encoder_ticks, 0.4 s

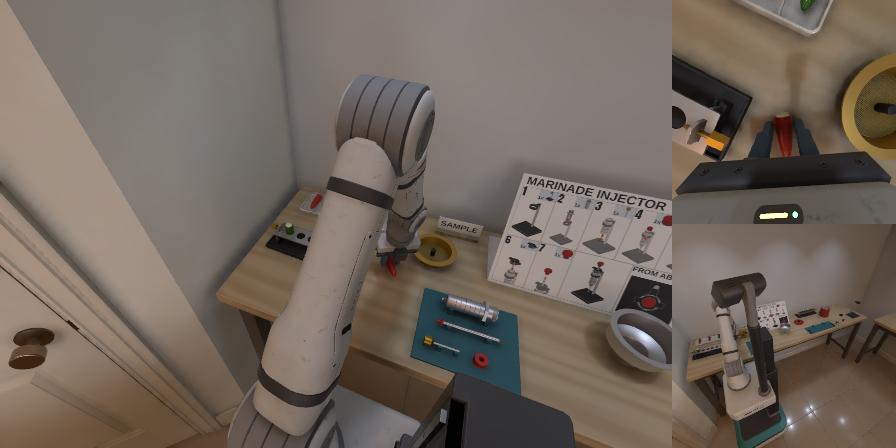R joints 96 34 116 18 22 -54, 29 -508 20, 10 -17 -98, -86 -52 0, 31. Torso joints 516. Base. Head -67 43. Camera -45 74 693, 28 -67 -68, -92 -39 0
3145,2431,3366,2254,2303,1437,31,516,0,0,2048,1283,2538

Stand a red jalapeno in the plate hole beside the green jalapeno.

3121,2449,3316,2102,2388,1595,31,516,0,0,2048,1283,2538
